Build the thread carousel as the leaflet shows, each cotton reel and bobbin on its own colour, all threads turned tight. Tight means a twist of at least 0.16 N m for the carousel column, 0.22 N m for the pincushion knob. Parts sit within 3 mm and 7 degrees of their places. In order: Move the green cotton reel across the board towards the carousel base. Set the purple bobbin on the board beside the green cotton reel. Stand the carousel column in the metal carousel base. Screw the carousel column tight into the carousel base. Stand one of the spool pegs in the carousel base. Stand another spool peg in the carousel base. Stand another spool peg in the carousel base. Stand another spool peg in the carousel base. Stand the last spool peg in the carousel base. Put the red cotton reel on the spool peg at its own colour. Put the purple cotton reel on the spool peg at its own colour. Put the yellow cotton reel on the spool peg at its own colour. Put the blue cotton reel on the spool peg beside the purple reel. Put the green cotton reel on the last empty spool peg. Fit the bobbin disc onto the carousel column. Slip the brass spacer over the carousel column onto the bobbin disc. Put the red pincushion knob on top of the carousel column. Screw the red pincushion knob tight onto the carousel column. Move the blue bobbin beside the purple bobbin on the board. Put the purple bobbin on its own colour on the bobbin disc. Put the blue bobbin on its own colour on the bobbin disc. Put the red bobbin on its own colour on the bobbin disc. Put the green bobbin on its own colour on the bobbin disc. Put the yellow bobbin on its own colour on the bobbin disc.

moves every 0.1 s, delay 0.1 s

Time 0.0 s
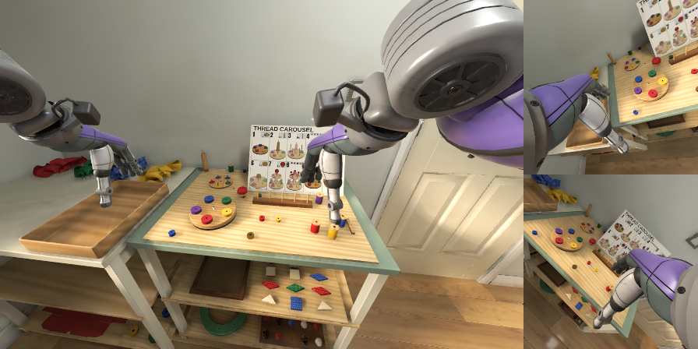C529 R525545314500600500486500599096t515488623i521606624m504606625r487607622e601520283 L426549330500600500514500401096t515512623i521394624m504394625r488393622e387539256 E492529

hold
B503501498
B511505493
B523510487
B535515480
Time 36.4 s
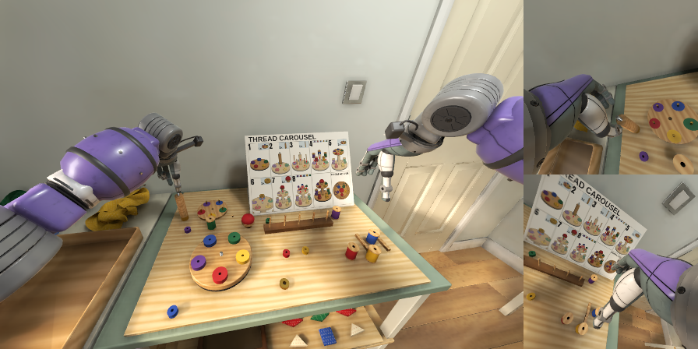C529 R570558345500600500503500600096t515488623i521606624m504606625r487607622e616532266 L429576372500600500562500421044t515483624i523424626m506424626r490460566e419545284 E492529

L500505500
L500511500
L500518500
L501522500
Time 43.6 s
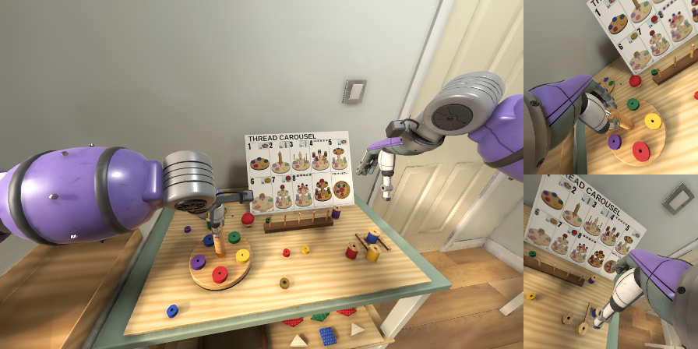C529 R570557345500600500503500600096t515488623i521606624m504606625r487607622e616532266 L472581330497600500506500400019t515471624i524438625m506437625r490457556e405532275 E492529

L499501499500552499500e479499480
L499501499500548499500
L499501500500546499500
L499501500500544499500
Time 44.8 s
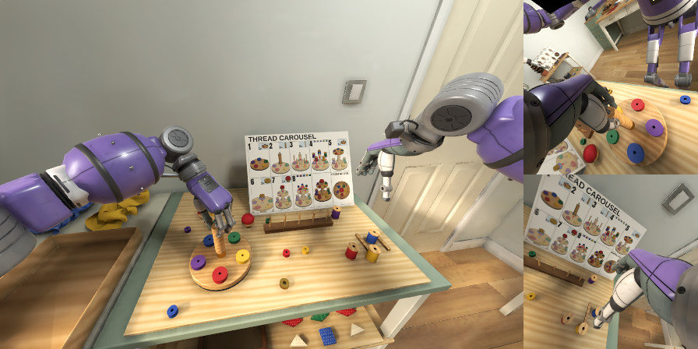C529 R570558345500600500503500600096t515488623i521606624m504606625r487607622e616532266 L472582330503600502427501568018t516471624i524438625m506437626r490457556e425538286 E492529

L500501500500547501500e548485516
L500501500500543501500e542478510
L500501500500540501500e538472506
L500500500500535501500e532474503
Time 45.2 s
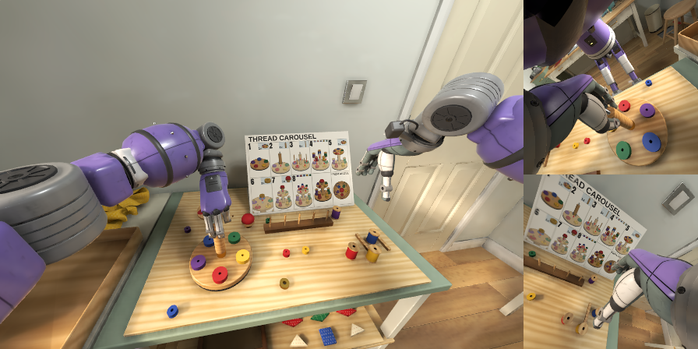C529 R570557345500600500503500600096t515488623i521606624m504606625r487607622e616532266 L472582330504600500486501599018t516471624i524438625m506437625r490457556e442529291 E492529

L500500500500523501500
L500500500500511501500
hold
Le502497500
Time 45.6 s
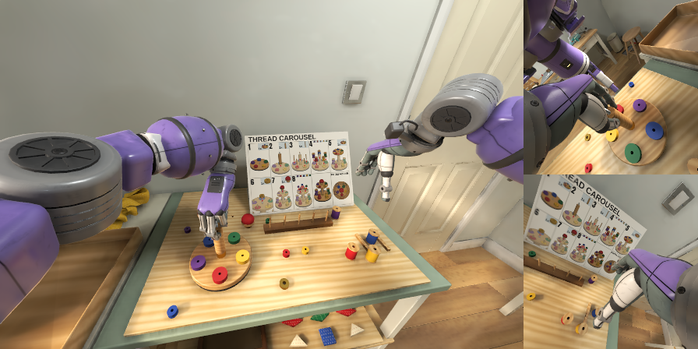C529 R570558345500600500503500600096t515488623i521606624m504606625r487607622e616532266 L472582330503600499514501599019t516471624i524438625m506437625r490457556e447526291 E492529

hold
hold
L500500500500499500500t501482494i498509497m500510496
Lt500492498i499504499m500504498
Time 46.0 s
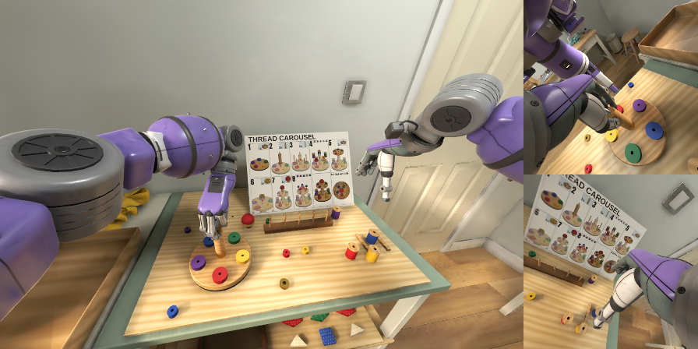C529 R570558345500600500503500600096t515488623i521606624m504606625r487607622e616532266 L472582330503600499514501599019t516471624i524438625m506437625r490457556e447526291 E492529

L500500500500497500500t500501500i500499500m500499500
L500500500500493501500t500501500
L500500500500483501500t500501500i500498500m500499500
L500500500500471501500t500502500i500498500m500498500
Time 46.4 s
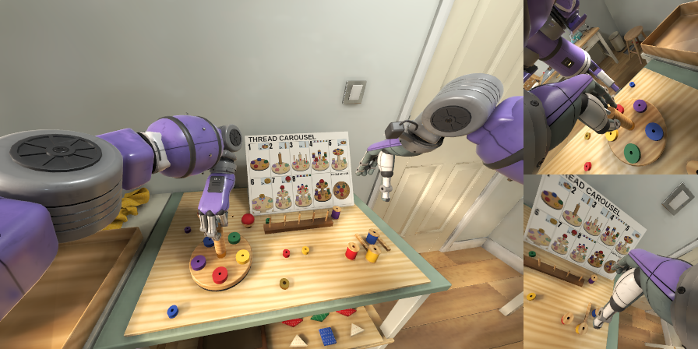C529 R570558345500600500503500600096t515488623i521606624m504606625r487607622e616532266 L472582330502600499506501600023t515473625i524436625m506435626r490457556e446526291 E492529

L499500500500457501500e468497495
L499500500500447501500
L499500499500442501500e442499484
L500499499500442500500
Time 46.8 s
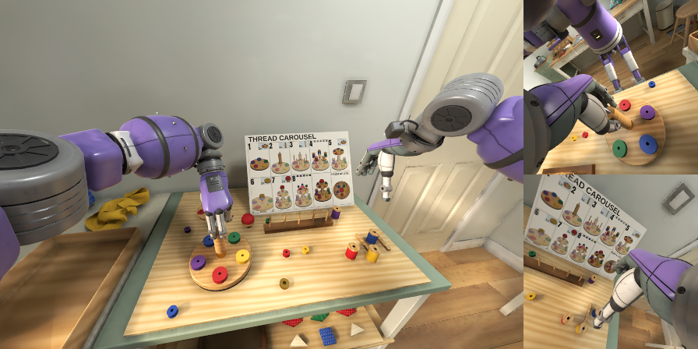C529 R570558345500600500503500600096t515488623i521606624m504606625r487607622e616532265 L472582330499600500444500583026t515475624i524434625m506433626r490457556e428525287 E492529

L500499500500440499500
L500498500500441499500t500499500m500499500r500501502
L500500500500441499500e457479466
L500500500501441499500
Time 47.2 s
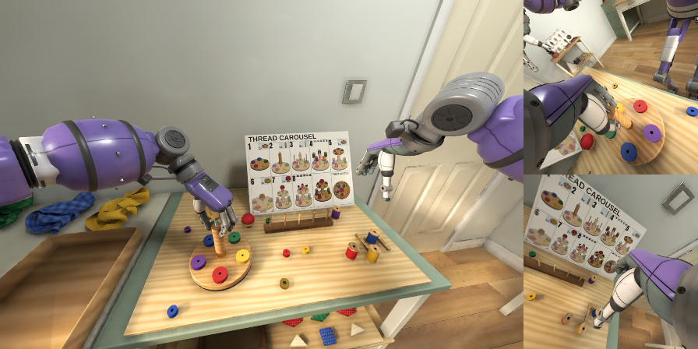C529 R570557345500600500503500600096t515488623i521606624m504606625r487607622e616532266 L472582330499600499401499512026t515474624i524434625m506433626r490458557e407520275 E492529

L500499500501446499500e486460474
L501499499501452499500
L502499499501459499500e527440488
L501500500501469500500
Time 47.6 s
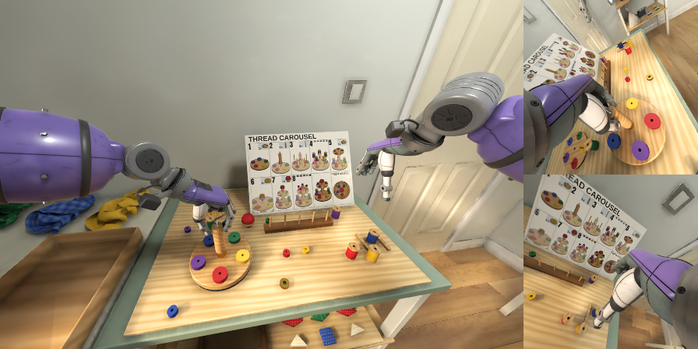C529 R570557345500600500503500600096t515488623i521606624m504606625r487607622e616532266 L472582330500600499419499441026t516474624i524434625m506432626r490458558e409500267 E492529

L499499500500478500500r500501503e531463496
L499500500500481500500e516483497
L499500500500482500500i500499500e510491499
L500500500500481500500r500500503e509493500
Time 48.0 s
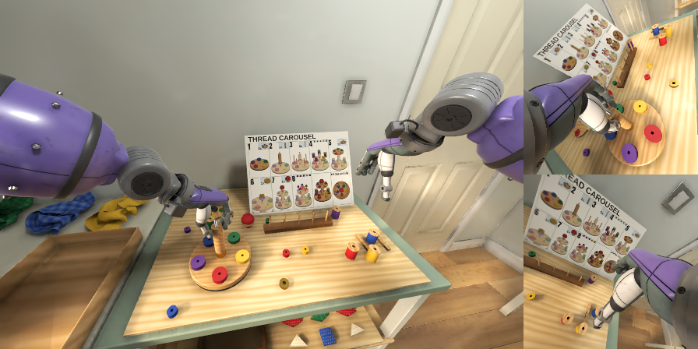C529 R570558345500600500503500600096t515488623i521606624m504606625r487607622e616532266 L472582330500600500440500420026t516474625i524434625m506432626r490459560e416491266 E492529

L501500500500478501500r500500503e503499502
L501501500500469501500e491515507
L500500502500458500500r500500502e488526513
L499499502501450499500r500500502e496534521
